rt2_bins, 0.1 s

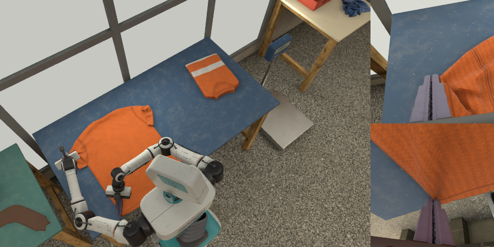R 253 251 26, -41 38 -83, -67 -74 -1, 2. L 738 328 43, 67 -1 -75, -3 -100 -1, 2. Base. Camera -229 217 1684, 37 -32 -87, -62 -79 3

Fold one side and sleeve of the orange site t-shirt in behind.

0 127 126 130 128 127 129 252 129 126 132 128 128 128 255 128 128 128
